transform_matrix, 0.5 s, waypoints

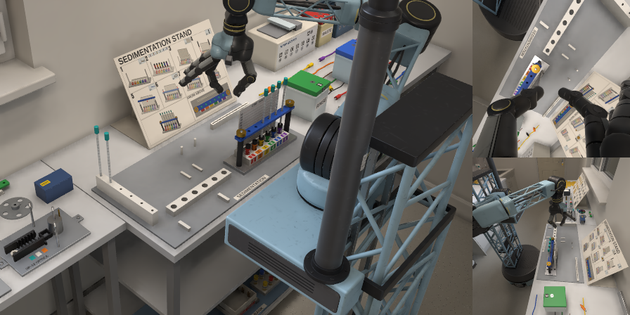R 532 -188 1059, 4 1 -100, 85 52 4, 27, tips 0 -26 176, 30 124 157, 0 24 178, -30 124 157. Camera -419 969 1952, 49 -63 -60, -76 -65 6
matrix: -0.522 0.852 0.037 0.532 0.853 0.522 0.009 -0.188 -0.012 0.036 -0.999 1.059; gripper: 0.027; thumb: 0.000 -0.026 0.176; index: 0.030 0.124 0.157; middle: 0.000 0.024 0.178; ring: -0.030 0.124 0.157

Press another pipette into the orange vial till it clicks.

matrix: -0.739 0.674 0.010 0.610 0.674 0.738 0.014 0.003 0.002 0.018 -1.000 1.053; thumb: 0.000 -0.026 0.175; ring: -0.030 0.125 0.157
